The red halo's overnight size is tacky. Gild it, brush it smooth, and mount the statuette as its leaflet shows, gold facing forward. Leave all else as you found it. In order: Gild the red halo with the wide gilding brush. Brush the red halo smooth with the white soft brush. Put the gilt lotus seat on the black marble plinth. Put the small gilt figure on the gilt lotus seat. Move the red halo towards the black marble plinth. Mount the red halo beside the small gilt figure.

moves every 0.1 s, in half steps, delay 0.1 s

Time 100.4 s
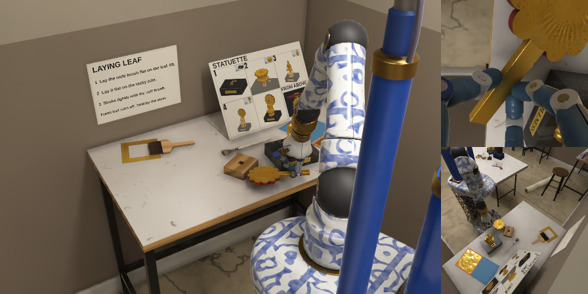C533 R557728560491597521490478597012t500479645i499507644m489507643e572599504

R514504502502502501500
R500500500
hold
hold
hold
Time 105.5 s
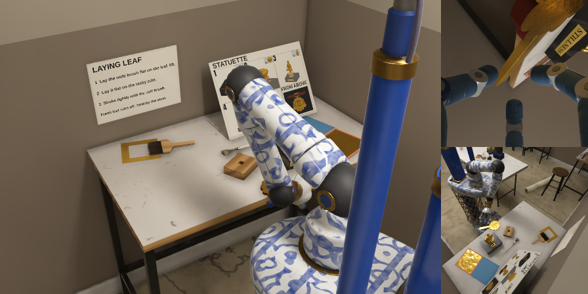C533 R565734545541549577503415552036t500474647i523513647m478512646e513627504

R487516495539496500500
R484518498539494500500
R481518501540498498500
R478516505538502497500
R478514505533504498500
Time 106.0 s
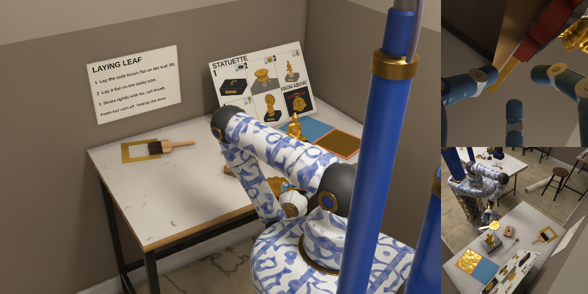C533 R561737544539518590501402519036t500474647i523513647m478512646e504652503

R483510504528506497500
R491506502515504498500
hold
R500500500
hold
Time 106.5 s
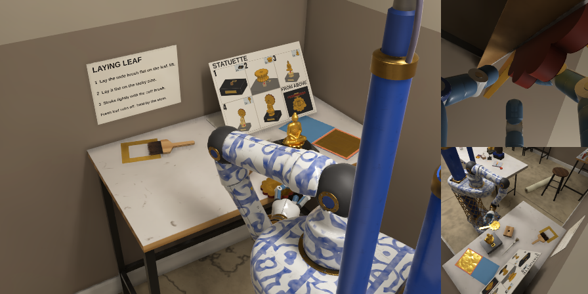C533 R557738545542500591500400500036t500474647i523513647m478512646e503663501

hold
R502502507500498502500
R507504514500496502500
R510504519500496500500
R509502521500496500500
R509502521
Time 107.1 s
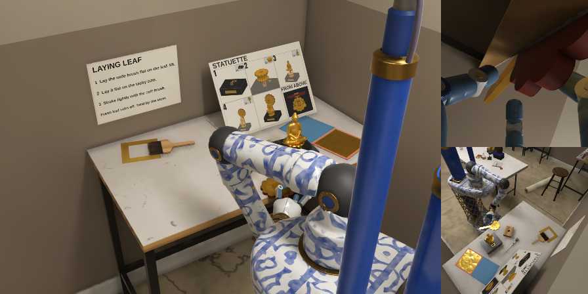C533 R558739547541500591501400500036t500474647i523513647m478512646e503664501

R508500518t500503500i498499500m502499500
R506500516t500505500i496497500m504498500
R505500512t500505500
R504500507t500505500i496497500m504498500
Rt500505500i496498500m504498500
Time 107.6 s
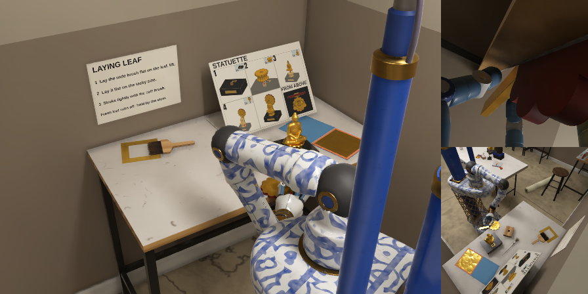C533 R560739552540500592501400500028t500478647i520511647m481511646e505664503

Rt500505500i496498500m504498500
Rt500505500i495498500m504498500
Rt500505500i495498500m504498500
Rt500501500i495497500m504498500
Ri500499500m504497500
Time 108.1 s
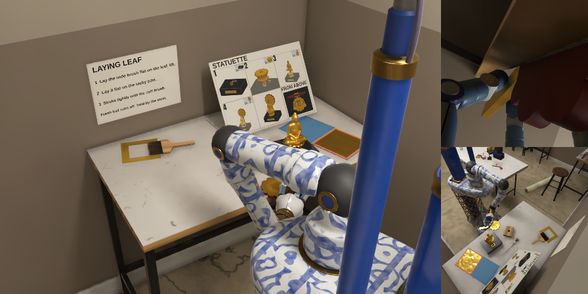C533 R560739552540500592501400500016t500485647i514509647m486509647e505664503

Rm504497500
Rt500500499m504497499
Rm505496499
Rt500506498i494496497m506496497
Rt500517492i482489489m516490489
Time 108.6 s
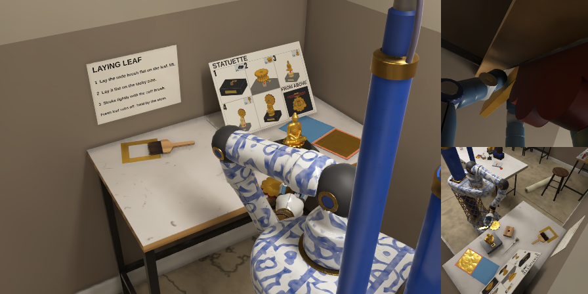C533 R560739552540500592501400500014t500483647i514508647m491506647e505664503

Rt500525485i472484479m525484479
Rt500527483i475483479m525481477
Ri478483481m523481478
R500494500
R500488498
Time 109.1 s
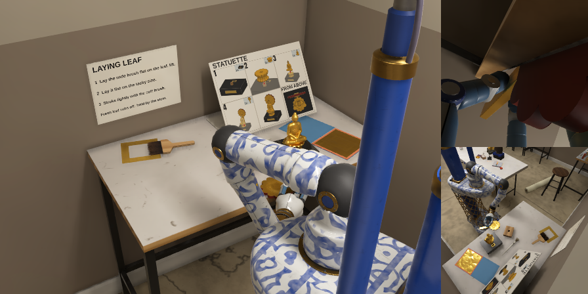C533 R560739552540500592501400500004t500486646i506506644m496506644e505664503

R501474496t500525484
R502460492501500502500i476484479m525482477
R500444492505504505500
R493434496509508513500e501430502
R481436503513514520500m524482477
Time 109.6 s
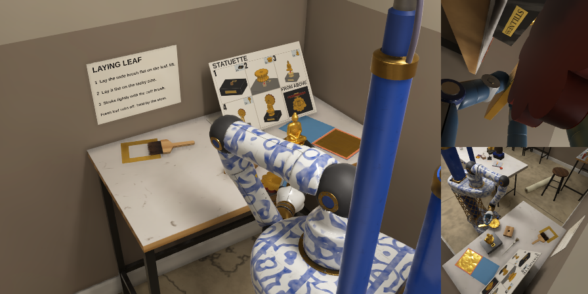C533 R560729551541500591504400498004t500486646i507505644m496506644e504657503

R470442511518518525500
R465446516520520526500
R464450518522520526500
R464452518520518528500
R464450518520518528500
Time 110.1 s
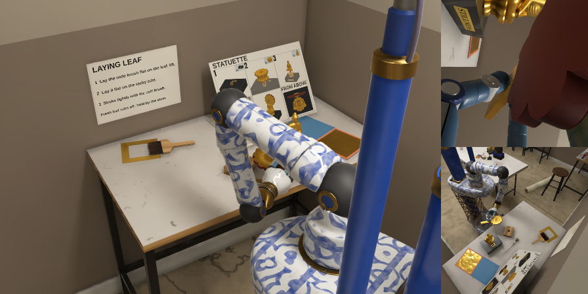C533 R553715554556497583525405480004t500486646i507505644m496506644e505638502

R466452518520520528500
R468454521520520528500
R467458524520518528500
R468460527520518526500
R469464531520518526500
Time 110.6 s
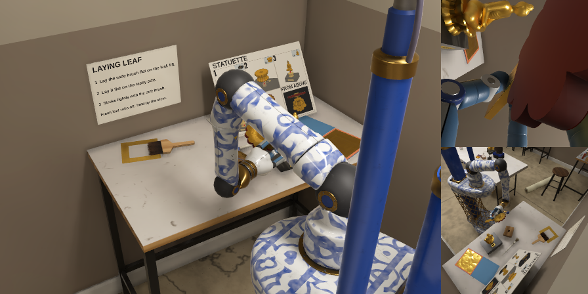C533 R544703559570500572543420459004t500486646i507505644m496506644e509624500

R471470534520518528500
R473476541520518528500
R476482545520518528500
R480492553520518528500
R486498556520518528500
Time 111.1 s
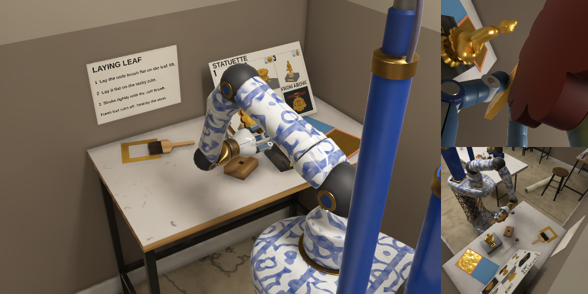C533 R537697569580507559551441437004t500486646i507505644m496506644e512621501

R493504558520516528500
R500508556520516528500
R508512556520516528500
R513516553520516528500
R519518553520518528500
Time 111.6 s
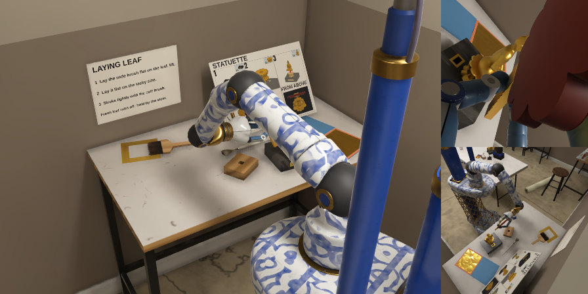C533 R537699584586519547551467420004t500486646i507505644m496506644e515629507

R524520552520518528500
R528522551518516527500
R527522548518516527500
R524518543516514525500
R520514534513512520500
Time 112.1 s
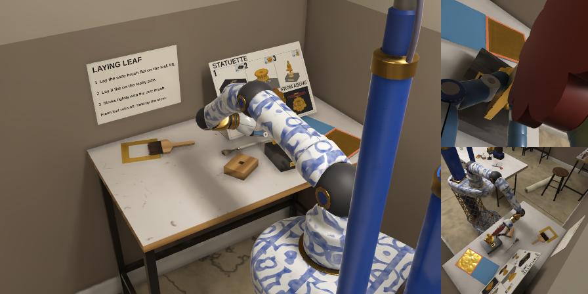C533 R543705597587534536541493409004t500486646i507505644m496506644e522639514

R511508519510506511500
hold
hold
R500498500
R502500500
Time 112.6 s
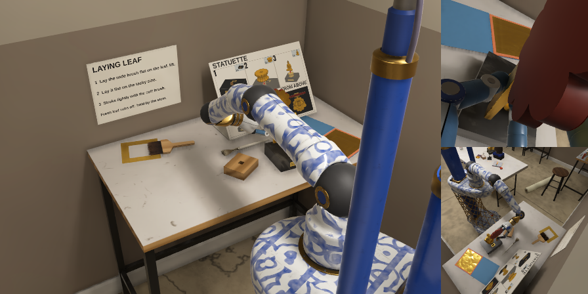C533 R545706600586538535537500407004t500486646i507505644m496506644e525643516

R509502504501498502500
R517504506
R525504508503498503500
R530508512505498503500
R532506512505498503500
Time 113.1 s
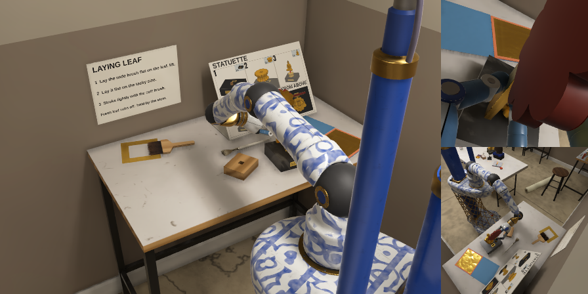C533 R549708602585538537539503408004t500486646i507505644m496506644e527641517

R530506512506498501500
R526506511
R523506508503500503500
R513506505
R504506501
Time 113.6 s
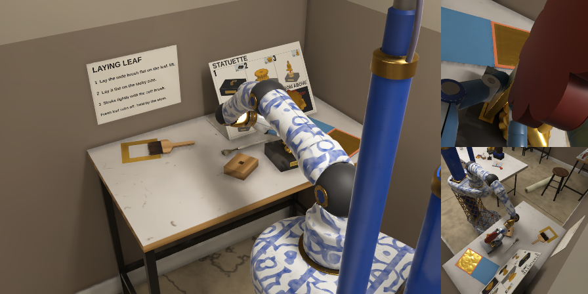C533 R556709605584539539539507408004t500486646i507505644m496506644e530640518

R500508500
R500508500
R500510500
R500510500
hold
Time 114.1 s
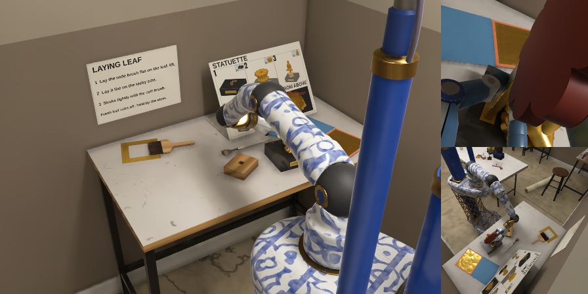C533 R556711605584538539539508408004t500486646i507505644m497506644e530642519

hold
hold
R498502500
R498496500
R498488500
R497482497
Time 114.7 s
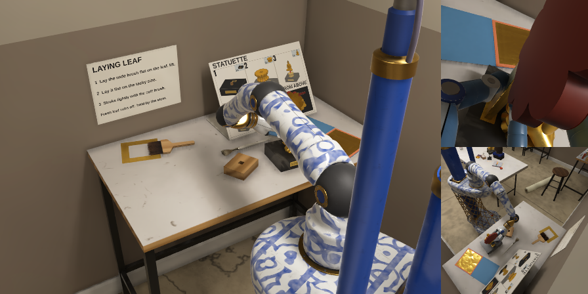C533 R556711605584539539539507408004t500486646i507505644m497506644e530642519

R485484494
R471488491
R464492489
R462496486
R468498488
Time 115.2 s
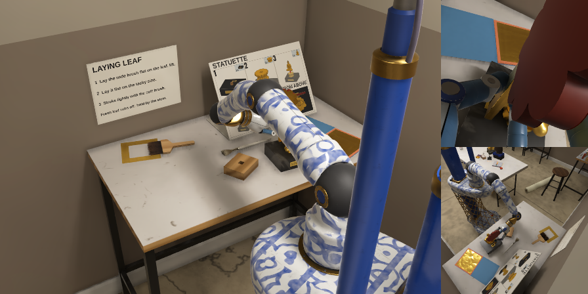C533 R550708603583539539539507408004t500486646i507505644m497506644e528639517

R473498491
R485498494
hold
R500500500
hold
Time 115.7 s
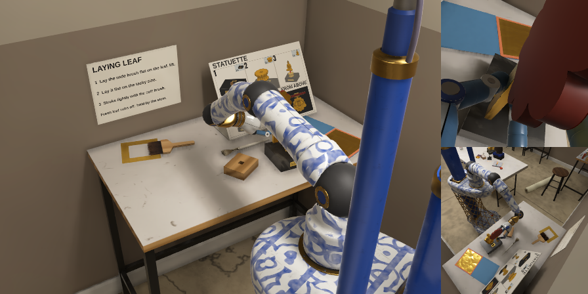C533 R545707601584539539539507408004t500486646i507505644m497506644e526640516

R502500500
R512500503
R525502508
R536506513500500498500
R540508514
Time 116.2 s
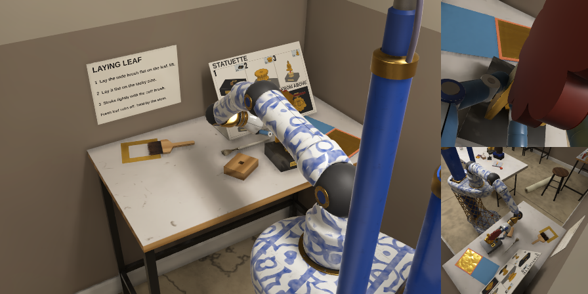C533 R549708602584539539539507408004t500486646i507505644m497506644e527640517

R536506513
R530504510
R517506506502500500500
R506508501
R500510500
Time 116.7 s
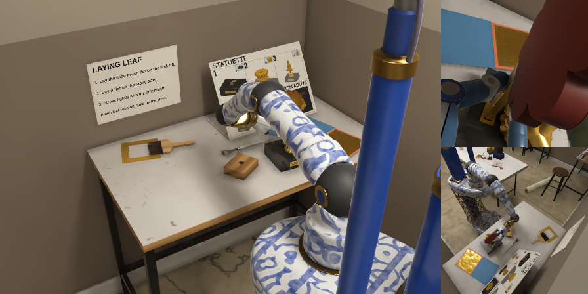C533 R556710605584538539539508408004t500486646i507505644m497506644e530641519

R501510498
R500508500
R500506500
R500504500
R500502500
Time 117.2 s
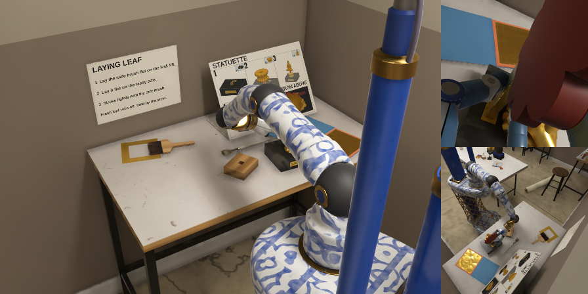C533 R556712605584538539539508408004t500486646i507505644m497506644e530643519

hold
hold
R500506500
R500512500
R500516498
R500516498
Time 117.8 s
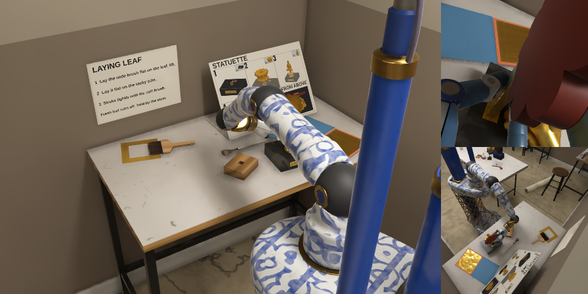C533 R556714605584538539539508408004t500486646i507505644m497506644e530644519

R500510500
hold
hold
Rt500520489i480488485m518486484
Rt500507497i493495496m507495496
Rt500499500i501500500m499500500
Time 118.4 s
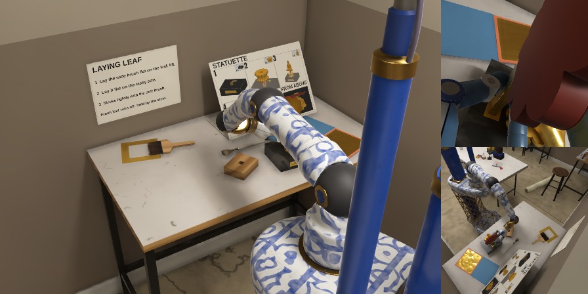C533 R556716605584538539539508408004t500486646i507505644m497506644e530646519

Rt500499500i501500500m499501500
Rt500499499i501501499m498501499
Rt500499499i500501499m497501500
Rt500498499i501502499m495502500
Rm494502501
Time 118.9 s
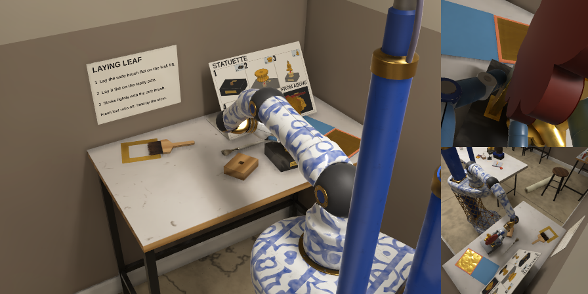C533 R556716605584538539539508408009t500482646i511506644m497507643e530646519

R499502498m493503502
R493502496t500501500m492503503
R486502492t500502500m492503503
R480502491m492503503
R474500489i499500500m492504503
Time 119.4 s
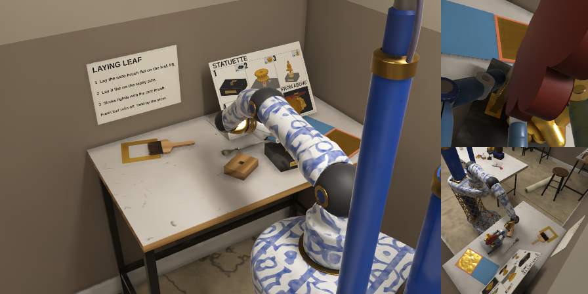C533 R555716604584538539539508408011t500482646i511508644m495507643e529646519

R470498488m495503503
R466498487i501500501m497501501
R457498483t500499501i504501502m497500501
R448498478t500496501i506502502m495500500
R439488474t500491501i511505502m490503501
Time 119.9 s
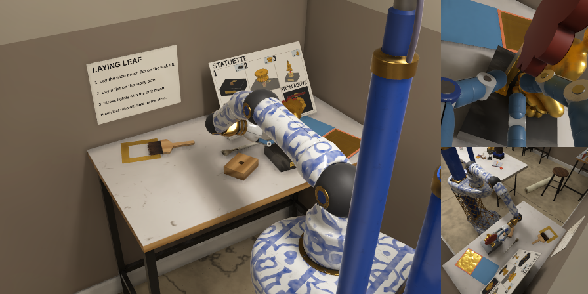C533 R546715601584538539539508408017t500483646i512508645m487511646e525646517

R431474472t500491500i510505501m491504500
R429462469
R429458469t500497500m496501500
R437460473
R450470479
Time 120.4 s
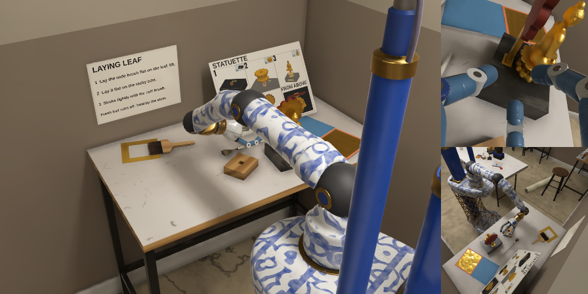C533 R528708593584538539539508408038t500473647i523513646m477514646e517644512

R470482488
hold
hold
hold
hold
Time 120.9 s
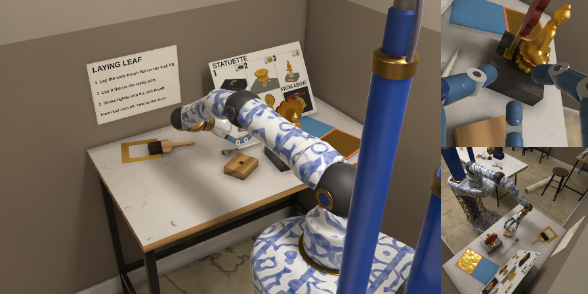C533 R521704591584538539539508408039t500472647i524514646m476513646e514643510

hold
hold
hold
hold
hold
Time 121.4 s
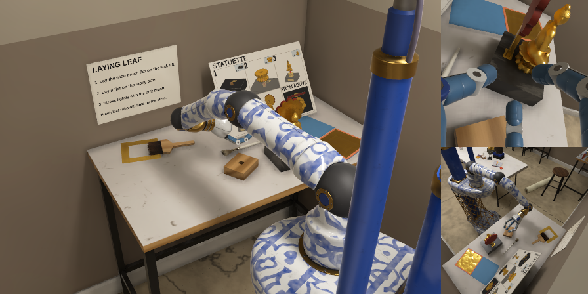C533 R521704591584538539539508408039t500472647i524514646m476513646e514643510

hold
hold
hold
hold
hold
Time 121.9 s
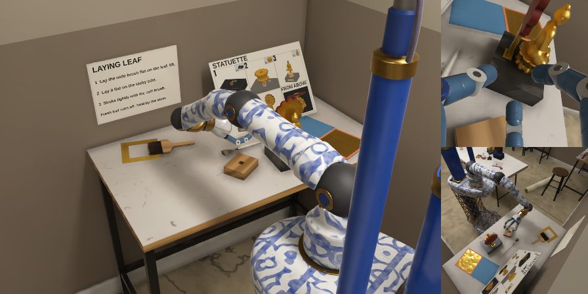C533 R521704591584538539539508408039t500472647i524514646m476513646e514643510

done
